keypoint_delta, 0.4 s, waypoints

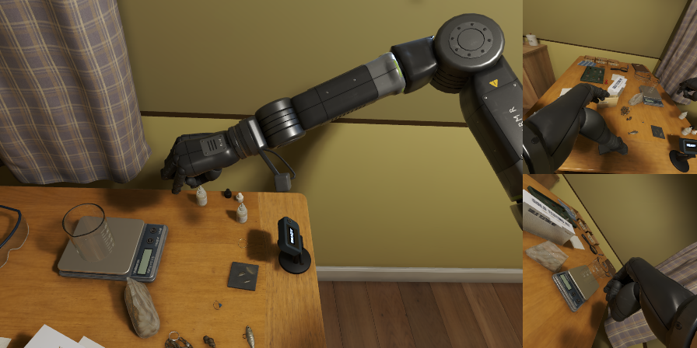R -123 514 441, -52 86 6, -79 -45 -42, 0, tips 21 44 80, 17 48 125, 6 44 75, -10 40 66, -22 38 60. L 107 441 93, -32 68 65, 93 10 35, 96, tips 15 12 123, 21 -106 124, 4 -106 125, -13 -107 122, -28 -104 102. Camera 670, 4 73 69, 100 -6 0

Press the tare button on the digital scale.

R500500500522512511479488488t496470542i500541503m498523540r498515539l500504527 L501500500499500500499499500
